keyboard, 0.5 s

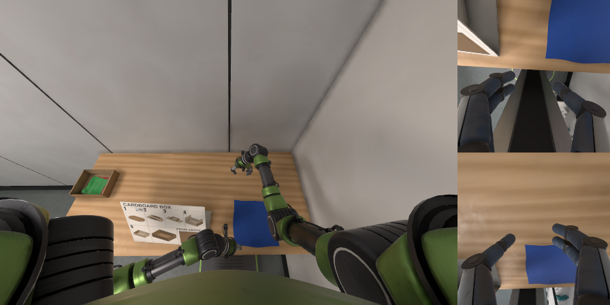R 78 862 434, 0 100 0, 100 0 4, 59, tips 0 -39 146, 12 38 147, -12 37 147. L -10 858 35, 0 100 0, 100 0 -3, 59, tips 0 39 145, 12 -38 147, -12 -37 146. Base. Camera 1020, 0 83 56, 100 0 0

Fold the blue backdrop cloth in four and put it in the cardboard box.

B 0 -54 0.0
